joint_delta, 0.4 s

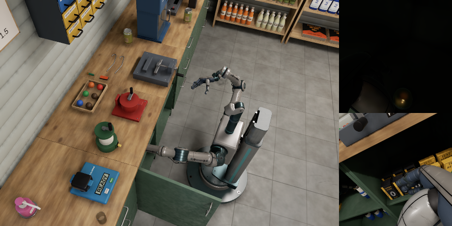R joints 150 89 92 125 -31 -88 117, 350 -168 326, 11 88 -46, 97 -20 -15, 93, tips 15 -10 122, 21 103 119, 4 105 123, -13 105 119, -28 102 98. L joints 127 30 19 59 92 36 -81, 784 417 55, 59 -24 -77, -39 -92 -2, 64, tips 18 8 123, 15 -104 118, 6 -37 91, -9 -32 81, -19 -33 72. Torso joints 258. Camera 135 1165 1804, 18 -57 -80, -92 -38 7

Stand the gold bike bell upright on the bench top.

Rt500500500 L420489533418523488470484t498487500i500514503m500502495r501501495l501500497
